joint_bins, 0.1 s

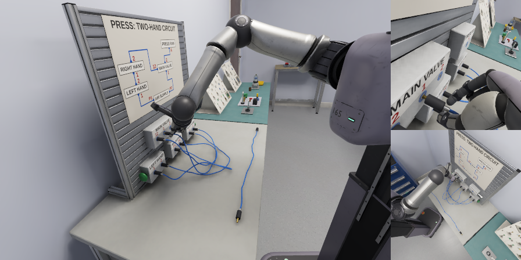R joints 118 20 33 91 83 79 6, 565 -226 173, 51 -19 -84, -35 -94 0, 6, tips 14 26 104, 15 53 105, 6 38 53, -8 36 46. Torso joints 825. Base. Camera 436 380 479, 6 -90 -44, -100 -3 -8

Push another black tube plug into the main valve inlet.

128 128 128 128 128 128 128 21 128 127 128 128 128 128 128 128 130 128 127 131 128 128 128 128
